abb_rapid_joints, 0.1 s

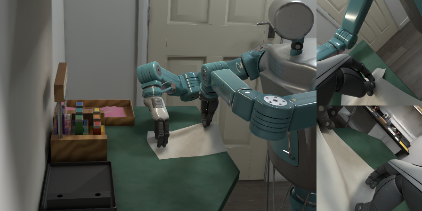R joints 80 18 -48 82 82 -87 -39, 579 -36 821, 0 2 -100, -1 100 2, 47, tips 15 16 124, 21 78 125, 4 78 125. L joints 108 28 -82 114 101 -61 -12, 426 -19 874, 0 0 -100, 12 99 0, 0, tips 17 -53 121, 22 -65 124, 5 -42 123. Torso joints 132. Base. Camera 945 1324 1416, -24 -92 -32, -97 24 4
T_ROB_R: MoveAbsJ [80.4,17.9,-47.5,81.7,81.6,-86.5,-39.2], vmax, fine, tool0;
T_ROB_R: g_MoveTo 46.7;
T_ROB_R: Set_thumb [15.3,16.0,124.0];
T_ROB_R: Set_index [21.2,77.6,125.1];
T_ROB_R: Set_middle [4.2,77.7,125.3];
T_ROB_L: MoveAbsJ [108.3,27.8,-82.3,114.3,100.8,-60.9,-11.8], vmax, fine, tool0;
T_ROB_L: g_MoveTo 0.0;
T_ROB_L: Set_thumb [17.4,-52.7,120.7];
T_ROB_L: Set_index [21.5,-65.3,124.0];
T_ROB_L: Set_middle [5.1,-42.2,122.8];
Set_torso [131.9];
Set_base [0.0,0.0,0.0];

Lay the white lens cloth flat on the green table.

T_ROB_R: MoveAbsJ [80.1,17.9,-47.6,81.7,81.5,-86.3,-39.4], vmax, fine, tool0;
T_ROB_R: g_MoveTo 47.0;
T_ROB_R: Set_thumb [15.5,15.6,124.0];
T_ROB_R: Set_index [21.1,77.9,125.2];
T_ROB_R: Set_middle [4.1,77.1,124.8];
T_ROB_L: g_MoveTo 0.1;
T_ROB_L: Set_thumb [17.0,-60.6,116.8];
T_ROB_L: Set_index [21.0,-58.6,122.1];
T_ROB_L: Set_middle [5.1,-40.4,121.9];
Set_base [0.1,-0.2,0.0];
